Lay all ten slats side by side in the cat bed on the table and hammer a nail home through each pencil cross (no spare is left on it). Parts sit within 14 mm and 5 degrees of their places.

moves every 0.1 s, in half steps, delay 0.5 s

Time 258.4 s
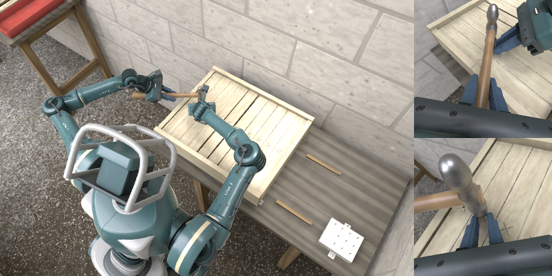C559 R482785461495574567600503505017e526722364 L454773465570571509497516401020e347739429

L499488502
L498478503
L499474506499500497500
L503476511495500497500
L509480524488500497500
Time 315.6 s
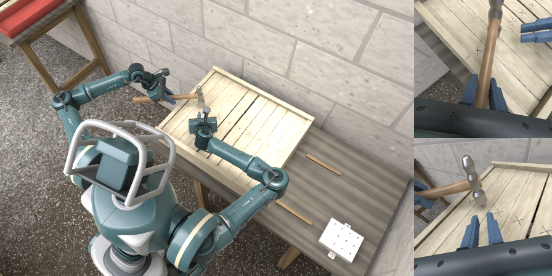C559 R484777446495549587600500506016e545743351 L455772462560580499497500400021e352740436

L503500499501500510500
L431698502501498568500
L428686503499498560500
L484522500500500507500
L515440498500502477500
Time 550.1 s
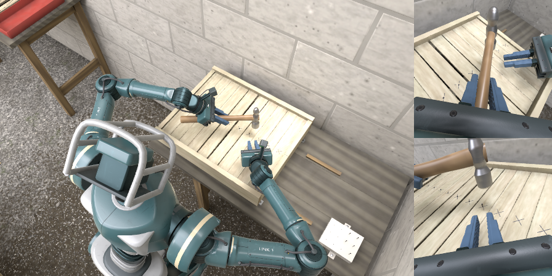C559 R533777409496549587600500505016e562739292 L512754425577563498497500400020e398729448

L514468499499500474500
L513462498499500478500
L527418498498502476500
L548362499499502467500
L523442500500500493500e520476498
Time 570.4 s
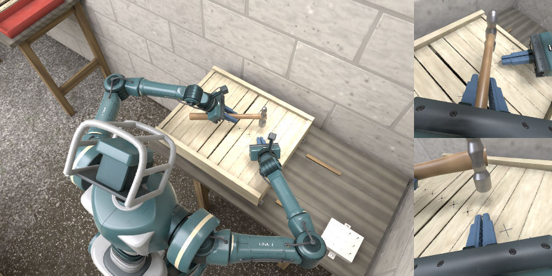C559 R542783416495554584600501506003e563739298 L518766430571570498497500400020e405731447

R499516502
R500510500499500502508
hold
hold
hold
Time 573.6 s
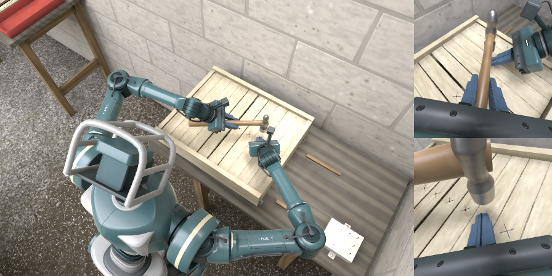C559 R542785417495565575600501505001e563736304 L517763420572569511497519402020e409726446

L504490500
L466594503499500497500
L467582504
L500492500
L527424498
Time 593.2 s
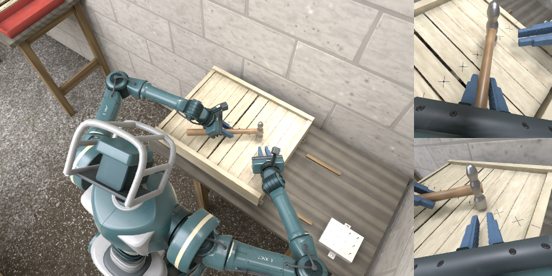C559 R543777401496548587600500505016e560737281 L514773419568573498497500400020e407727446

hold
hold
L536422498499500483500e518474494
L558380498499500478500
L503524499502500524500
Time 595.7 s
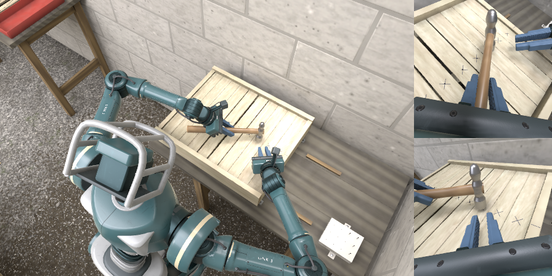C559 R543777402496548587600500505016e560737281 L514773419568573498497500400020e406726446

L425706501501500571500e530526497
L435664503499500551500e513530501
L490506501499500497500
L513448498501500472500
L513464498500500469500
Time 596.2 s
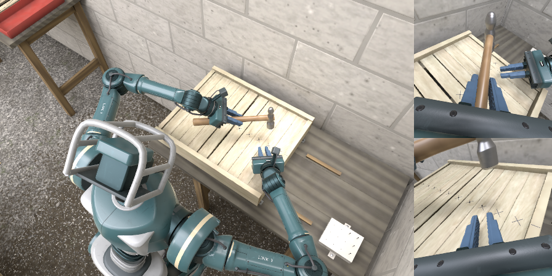C559 R543777401496548588600500505016e560737281 L520758418575566498496500400020e408721445

L512470500498500476500
L519444500499500478500
L542386497501500472500
L550366498501500472500e517458492
L491526499501500522500e520480494
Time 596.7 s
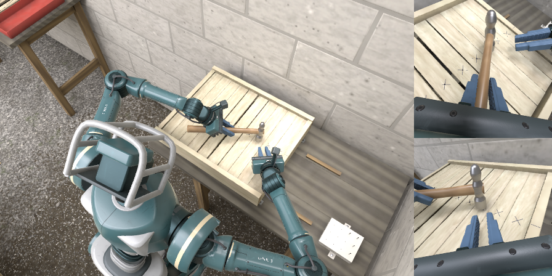C559 R543777402496548587600500505016e560737281 L514773419569572498497500400020e406726446

L423706503501500571500e524524498
L432672503500500547500e508536502
L487516499499500490500e477522507
L515444498500500469500e476506504
L520448498499502471500
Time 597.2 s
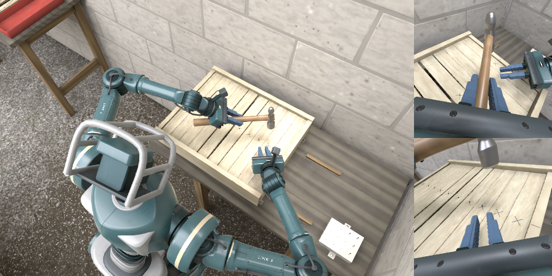C559 R543777401496548588600500505016e560737281 L521757418576565498497501400020e408721445

L512460500498502480500
L499462502500500484500
L495478501
L498490499
hold
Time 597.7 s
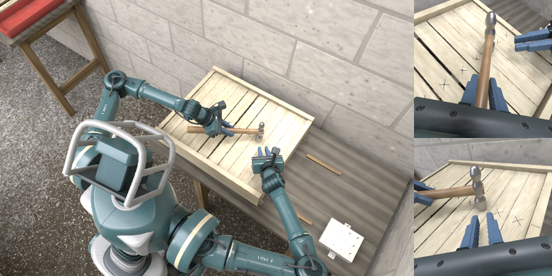C559 R543777402496548587600500505016e560737281 L515772418571570497496500400020e406726446

hold
L535418500499500483500
L555374498499500478500e530458490
L499522497502500524500e534474490
L426710502502500574500e535520496
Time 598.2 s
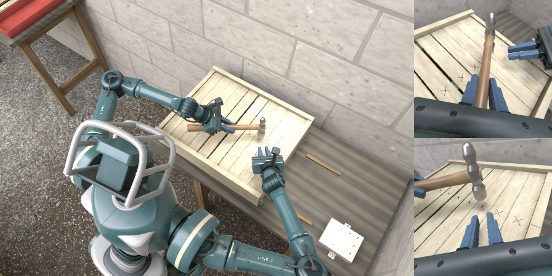C559 R543777402496548587600500505016e560737281 L515768419575566497496500400020e403726447

L436668505499500551500e516530500
L491508499500500496500e492508502
L512450496501500472500e476502504
L513464498499500471500e473512507
L512470500498502476500
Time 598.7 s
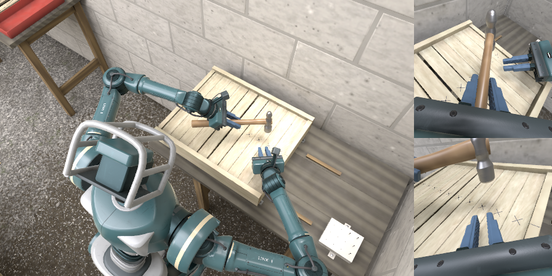C559 R543777401496548587600500505016e560737281 L514774419561579498496500400021e410723445

L517448499499502478500
L540386499499500471500
L549362500499500471500
L493522500501500522500e523482493
L425704501503498572500e530518497
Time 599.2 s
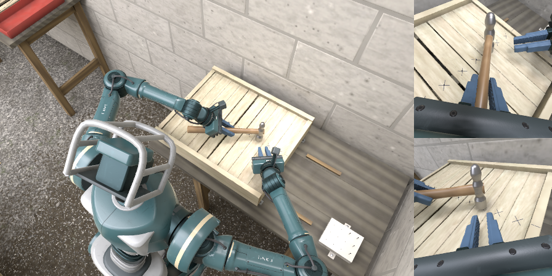C559 R543777402496548587600500505016e560737281 L515772419571570497496500400020e405726446

L434670504501498552500
L490512501499500497500
L513450498499502474500
L513464498499502471500
L513470498498500476500
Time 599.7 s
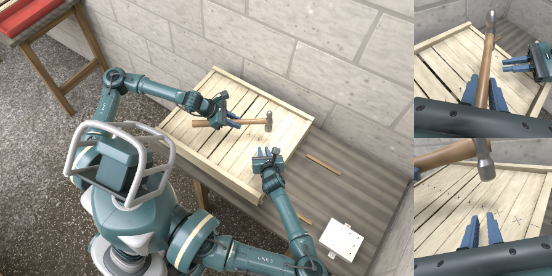C559 R543777401496548587600500505016e560737281 L514774419562578498497500400021e409723445

L517446499499500478500
L540384499501500472500e506466494
L551360501501500472500
L494522499500500519500
L423706503501500571500e529530499
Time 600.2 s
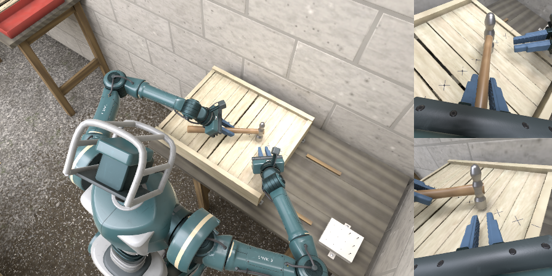C559 R543777402496548587600500505016e560737281 L515772419571570497497500400020e405726447

L432676503499500548500e508532502
L487518499499500490500
L515446498500500469500
L521446501501500472500
L512462514500500481500
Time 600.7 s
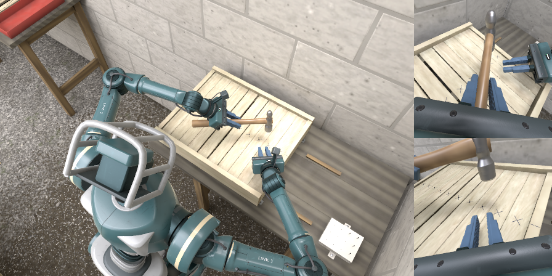C559 R543777401496548587600500505016e560737281 L514774419563578498497500400021e409724446

L502464532500500484500
L494476548
L498488550
L501494533500500496500
hold
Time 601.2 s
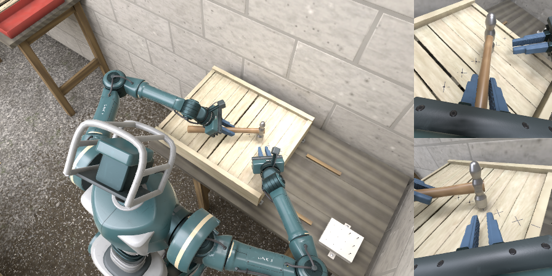C559 R543777402496548587600500505016e560737281 L515771420573569497496500400020e405726447

hold
hold
R522496476498508499500
R548492452497516501500 L503498499499498497500
R567488433493522503500 L516504493498490499500
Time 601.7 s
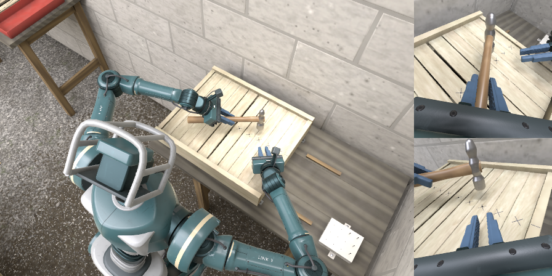C559 R543777402496548587600500505016e560737281 L515768429575566497496500400020e400726447

R572488427493526503500 L527512486500482500500
R578492421493528503500 L528526482507482500500e546498493
R578498421493526503500 L518536483514488499500e542506493
R578506421493526503500 L505542489517494499500
R578514421492528502500 L497544493517498499500
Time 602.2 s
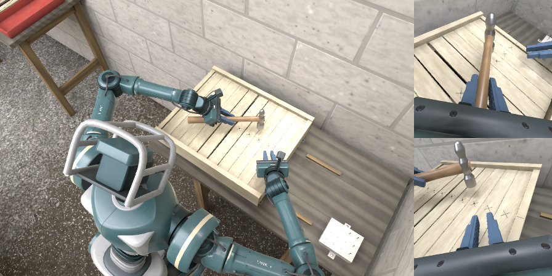C559 R551776393504551586600501495016e557736272 L516768428575566500500500400020e402726447

R578522421491530504500 L496534495511498497500
R579526424492530505500 L498528496504500500500
R578532426493528503500
R577532423493528503500 L501508498500502504510
R575532424493528503500e482502480 L501506498500500504509
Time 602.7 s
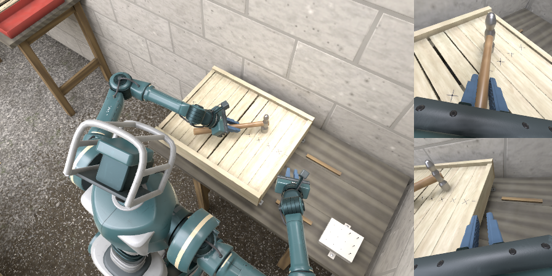C559 R572776372523556579596502471016e547734255 L520778425574565515510512401020e411729446

R576532425493528503500e485504482 L500504500
R576532425492528502500e491502488
R576532422491528504500e494498491 L499500502
R575534424492528505500e498498496 L497508501
R572534427493526503500e503500502 L496514500
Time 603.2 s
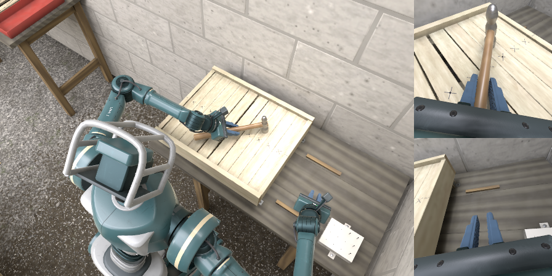C559 R592784351541562567584503446016e541733247 L519781424573566517511514402030e412732446

R563538435495524501500e509502505 L496512500
R548542447495518501500e510502511 L497504501500500500471
R529550468496512502500e513502513
R512552488e514504516
R503534499e510504511
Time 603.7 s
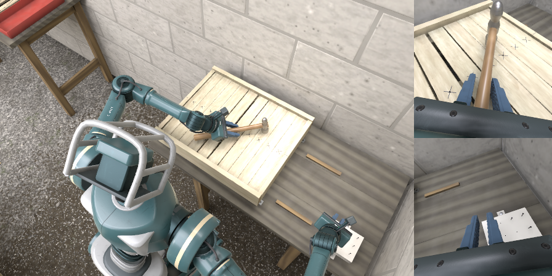C559 R612793331553567551568501427016e539733246 L519783425573566517511514402029e411732446

Re503502502 L501500498
hold
hold
hold
hold
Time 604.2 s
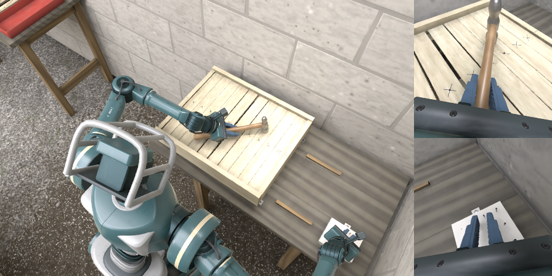C559 R619804324557569544562500421016e542734249 L519783425573566517511514402021e411733446

hold
L501502498
hold
hold
R507514504
R512526507500498500500
R509528508
R505520503
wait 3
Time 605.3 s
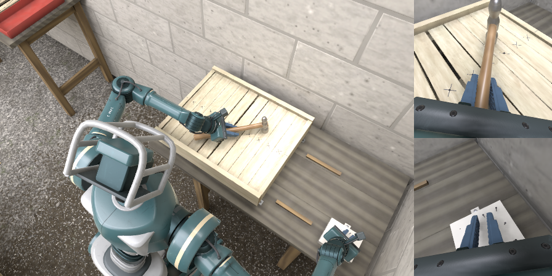C559 R619806324557569544562500421016e544734251 L519783425573566518511514402021e411733446

R500500500500500500497
hold
hold
R500500500500500500497
hold
R500500500500500500497
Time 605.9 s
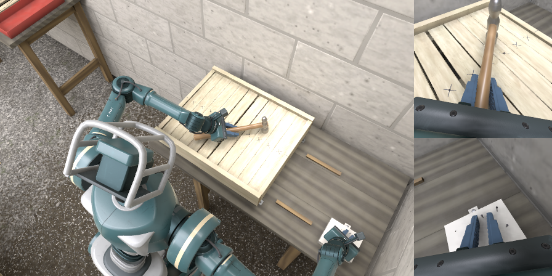C559 R620809325556569545562500422016e545735252 L519783425573566518511514402021e411733446

hold
R500500500500500500497
hold
hold
R500500500500500500508
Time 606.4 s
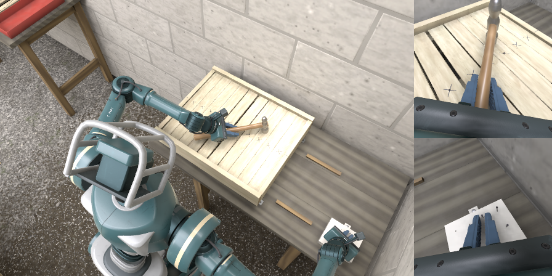C559 R620809325556569545562500422005e545735252 L519783425573566518511514402021e411733446

hold
L501492498
L501474498
L503454499e498468499
L506444501e496466500
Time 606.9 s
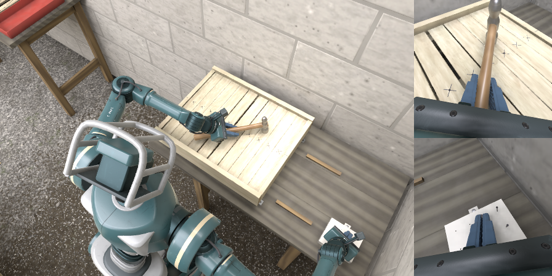C559 R620809325557569545562500422002e545735252 L519783425573566518511514402021e411733446

R500494500 L510450499497504498500e502468497
R500484500 L518458497488512504500
R500468500 L524462496483516508500
R498450499 L526466495482516510500
R483440516501496498500 L520474494487512506500
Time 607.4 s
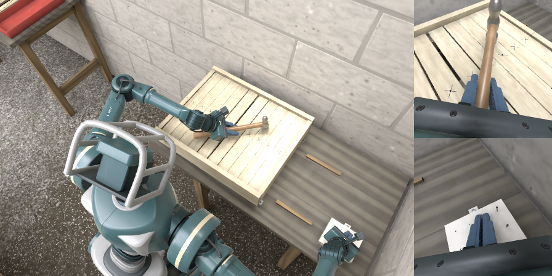C559 R620809325557569545562500422003e545734252 L519778424572567517510514401021e412727445

R460440539503486499500e485500482 L509486496494504499500
R438446560505478499500e489502487
R427454570505474499500e494502491 L499498502
R422462574505474499500e498502499
R423466573505474499500 L500498500499502497500
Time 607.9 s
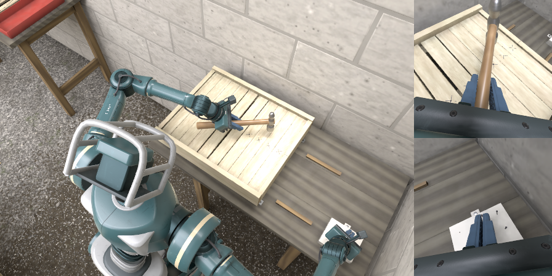C559 R620801325557569545562500422003e542733249 L524769423566575500498502400021e416721443

R423466573505472499500 L500496500
R422466574505472499500
R423466573505472499500
R423466573505474499500
R422466574505474499500
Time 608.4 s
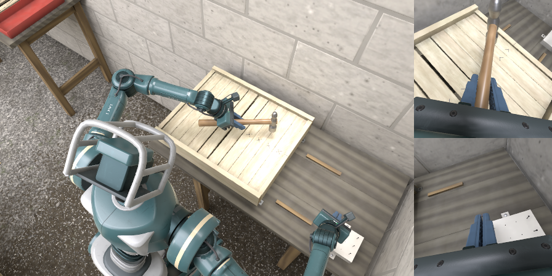C559 R603789342547566558577502436003e541734247 L525768423566575498497500400021e416721444

R424468575507472497500
R425472576507472497500
R427478582505472499500
R433486588505472499500
R440492590505472499500e541500574
